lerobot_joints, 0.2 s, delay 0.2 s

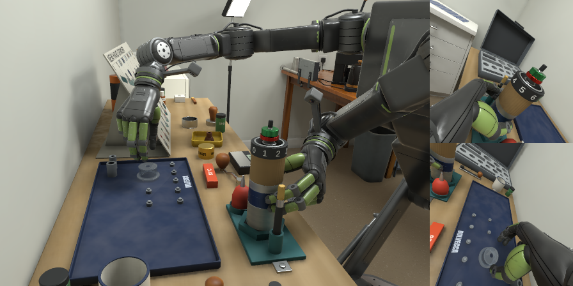R joints 81 43 -83 62 104 -55 -35, 628 -258 73, -1 0 -100, 68 73 0, 50, tips 15 14 124, 24 79 126, 7 79 125, -10 41 66, -22 39 60. L joints 90 -1 -128 102 31 -109 -143, 519 24 76, 90 -23 -38, -25 -97 0, 47, tips 14 -16 124, 23 -78 125, 6 -79 126, -10 -43 56, -22 -42 50. Torso joints 367. Base. Camera 859 405 350, -49 -80 -35, -86 51 3
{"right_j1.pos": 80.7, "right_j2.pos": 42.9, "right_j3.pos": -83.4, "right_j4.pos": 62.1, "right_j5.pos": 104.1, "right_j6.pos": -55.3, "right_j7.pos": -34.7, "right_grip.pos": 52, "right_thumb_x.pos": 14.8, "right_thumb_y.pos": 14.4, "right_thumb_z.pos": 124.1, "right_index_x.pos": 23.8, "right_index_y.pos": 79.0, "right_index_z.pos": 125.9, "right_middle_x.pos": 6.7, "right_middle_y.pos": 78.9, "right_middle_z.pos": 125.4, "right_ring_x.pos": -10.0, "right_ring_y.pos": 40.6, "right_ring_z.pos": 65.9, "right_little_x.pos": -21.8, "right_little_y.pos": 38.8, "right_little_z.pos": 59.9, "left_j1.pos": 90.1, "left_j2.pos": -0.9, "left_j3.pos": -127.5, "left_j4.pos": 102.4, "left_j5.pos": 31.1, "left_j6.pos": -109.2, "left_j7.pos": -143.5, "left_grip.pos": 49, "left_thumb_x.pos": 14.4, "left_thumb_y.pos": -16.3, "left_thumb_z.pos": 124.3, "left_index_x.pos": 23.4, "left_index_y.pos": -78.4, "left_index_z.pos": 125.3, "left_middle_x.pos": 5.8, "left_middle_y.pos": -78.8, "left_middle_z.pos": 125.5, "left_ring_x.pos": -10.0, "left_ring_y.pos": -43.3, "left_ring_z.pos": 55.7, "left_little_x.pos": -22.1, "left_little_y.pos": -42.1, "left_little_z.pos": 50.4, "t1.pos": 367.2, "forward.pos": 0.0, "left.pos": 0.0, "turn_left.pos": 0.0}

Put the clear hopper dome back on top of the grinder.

{"right_j1.pos": 79.6, "right_j2.pos": 42.8, "right_j3.pos": -83.3, "right_j4.pos": 62.1, "right_j5.pos": 103.7, "right_j6.pos": -54.3, "right_j7.pos": -35.0, "right_grip.pos": 52, "right_thumb_x.pos": 14.9, "right_thumb_y.pos": 14.6, "right_thumb_z.pos": 124.9, "right_index_x.pos": 23.7, "right_index_y.pos": 79.0, "right_index_z.pos": 125.8, "right_middle_x.pos": 6.7, "right_middle_y.pos": 79.0, "right_middle_z.pos": 125.3, "right_ring_x.pos": -10.1, "right_ring_y.pos": 40.7, "right_ring_z.pos": 65.7, "right_little_x.pos": -21.5, "right_little_y.pos": 38.7, "right_little_z.pos": 59.8, "left_j1.pos": 90.1, "left_j2.pos": -0.9, "left_j3.pos": -127.5, "left_j4.pos": 102.5, "left_j5.pos": 31.0, "left_j6.pos": -109.1, "left_j7.pos": -143.3, "left_grip.pos": 34, "left_thumb_x.pos": 16.8, "left_thumb_y.pos": -47.4, "left_thumb_z.pos": 116.3, "left_index_x.pos": 22.0, "left_index_y.pos": -62.0, "left_index_z.pos": 121.6, "left_middle_x.pos": 5.5, "left_middle_y.pos": -63.4, "left_middle_z.pos": 122.1, "left_ring_x.pos": -10.3, "left_ring_y.pos": -42.8, "left_ring_z.pos": 55.3, "left_little_x.pos": -21.6, "left_little_y.pos": -41.6, "left_little_z.pos": 50.8, "t1.pos": 367.3, "forward.pos": 0.0, "left.pos": 0.0, "turn_left.pos": 0.0}
